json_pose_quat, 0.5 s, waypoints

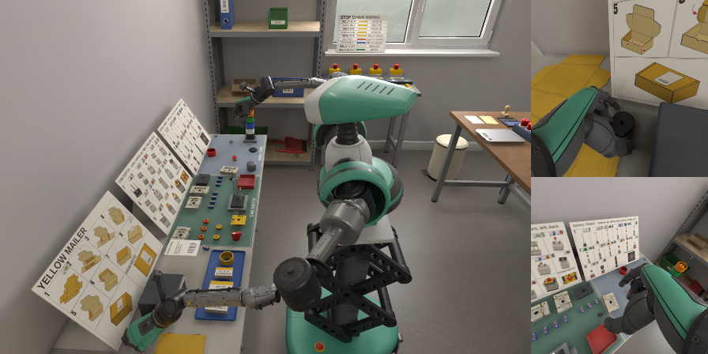R 480 -401 321, 30 24 -92, 62 -78 0, 43, tips 15 7 124, 15 86 125, 6 44 74, -10 40 66, -21 39 60. L 651 444 15, 25 -30 -92, -76 -64 0, 42, tips 15 -8 124, 15 -87 125, 6 -44 74, -10 -40 66, -22 -39 60. Base. Camera 229 984 942, 8 -83 -55, -100 -9 -1
{"right": {"position": [0.480, -0.401, 0.321], "rotation": [0.066, -0.925, -0.324, -0.187], "gripper": 0.043, "thumb": [0.015, 0.007, 0.124], "index": [0.015, 0.086, 0.125], "middle": [0.006, 0.044, 0.074], "ring": [-0.010, 0.040, 0.066], "little": [-0.021, 0.039, 0.060]}, "left": {"position": [0.651, 0.444, 0.015], "rotation": [0.086, 0.889, -0.413, 0.181], "gripper": 0.042, "thumb": [0.015, -0.008, 0.124], "index": [0.015, -0.087, 0.125], "middle": [0.006, -0.044, 0.074], "ring": [-0.010, -0.040, 0.066], "little": [-0.022, -0.039, 0.060]}, "base": [0.000, 0.000, 0.000]}

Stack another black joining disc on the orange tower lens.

{"right": {"rotation": [0.066, -0.925, -0.323, -0.187], "gripper": 0.042, "middle": [0.006, 0.044, 0.073], "little": [-0.022, 0.039, 0.060]}, "left": {"position": [0.651, 0.444, 0.014], "rotation": [0.087, 0.889, -0.412, 0.180], "gripper": 0.028, "thumb": [0.015, -0.018, 0.124], "index": [0.015, -0.076, 0.126], "middle": [0.006, -0.044, 0.071], "ring": [-0.010, -0.040, 0.063], "little": [-0.021, -0.039, 0.058]}}
